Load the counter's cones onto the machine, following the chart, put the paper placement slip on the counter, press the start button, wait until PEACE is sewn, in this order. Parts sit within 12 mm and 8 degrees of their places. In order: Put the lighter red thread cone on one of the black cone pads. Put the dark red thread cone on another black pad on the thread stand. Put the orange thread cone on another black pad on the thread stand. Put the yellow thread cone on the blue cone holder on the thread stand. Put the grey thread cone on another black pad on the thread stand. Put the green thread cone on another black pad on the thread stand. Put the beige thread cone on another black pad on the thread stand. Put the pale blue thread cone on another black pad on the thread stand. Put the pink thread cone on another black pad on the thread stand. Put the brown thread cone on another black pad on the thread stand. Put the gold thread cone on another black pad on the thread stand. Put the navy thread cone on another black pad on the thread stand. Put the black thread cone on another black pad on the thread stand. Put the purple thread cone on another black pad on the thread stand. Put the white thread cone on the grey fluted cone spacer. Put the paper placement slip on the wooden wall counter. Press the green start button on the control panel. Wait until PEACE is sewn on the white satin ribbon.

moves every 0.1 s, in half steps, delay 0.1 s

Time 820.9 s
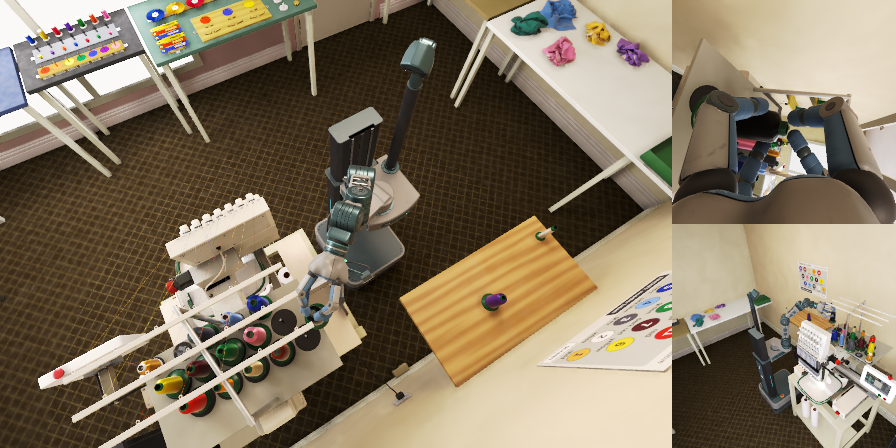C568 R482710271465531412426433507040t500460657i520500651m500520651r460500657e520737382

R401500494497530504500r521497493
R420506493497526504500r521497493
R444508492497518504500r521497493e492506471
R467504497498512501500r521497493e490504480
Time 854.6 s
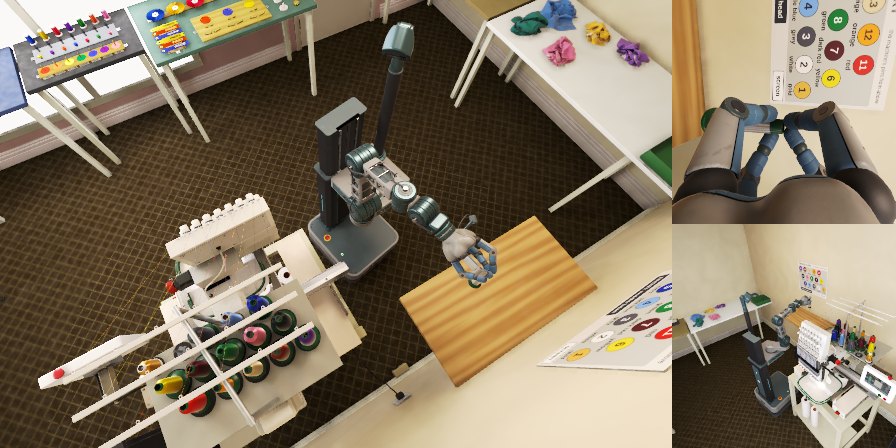C568 R613732306573518434461431439019t500475656i513500652m500513652r476500657e522737404

Rt501508497r512496495 B449497558
R499498502t501508497r512496495 B445497562
Rt501508497r512496495 B442496566
Rt501508497r512496495 B438496569
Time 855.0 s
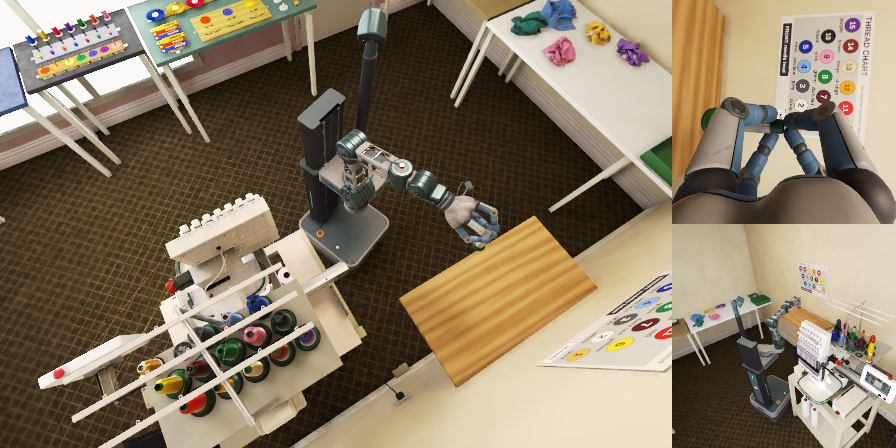C568 R620732339584518448473431433019t500475656i513500652m500513652r476500657e513737418

Rt501508497r512496495 B436496572
Rt501508497r512496495 B434495575
Rt501508497r512496495 B432495578
Rt501508497r512496495 B429495579
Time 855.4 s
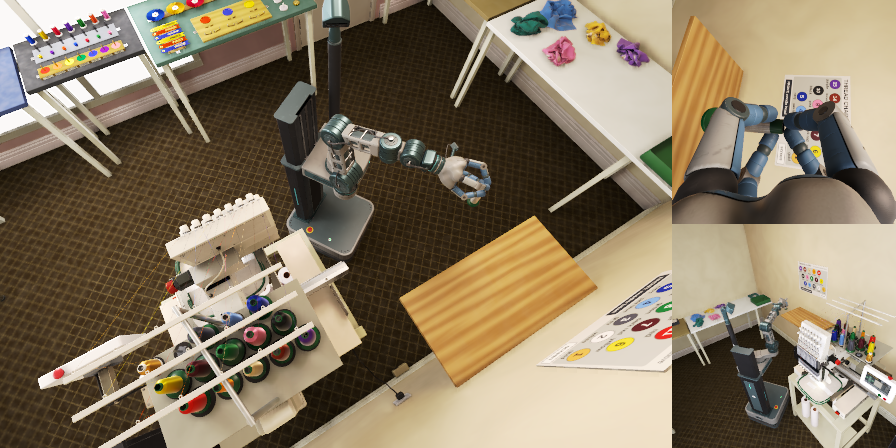C568 R621732381593518468489431429019t500475656i513500652m500513652r476500657e499737434

Rt501508497r512496495 B428494580
Rt501508497r511495495 B428494583
R502500501500498500500t501508497r511495495 B428494581
Rt501508497r511495495 B427494580
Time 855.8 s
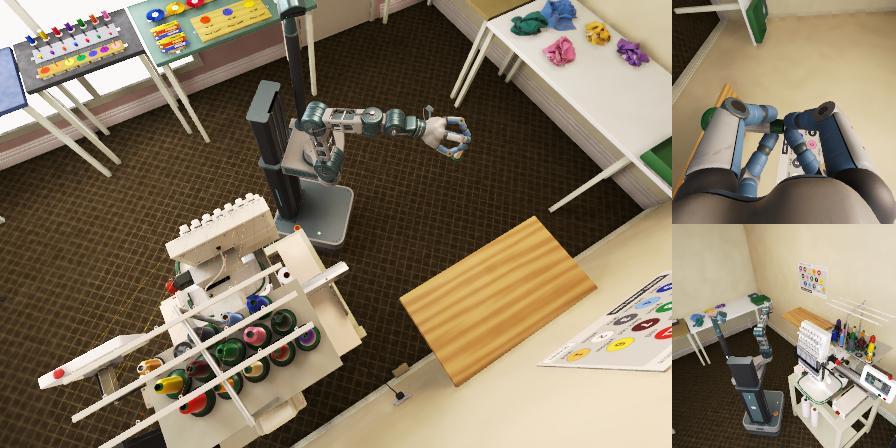C568 R610732427598518492507431428019t500475656i513500652m500513652r476500657e478737448

Rt501508497r512495495 B427494581
Rt501507497r512495495 B428494581
Rt501507497r512495495 B429494580
Rr512495495 B431494577
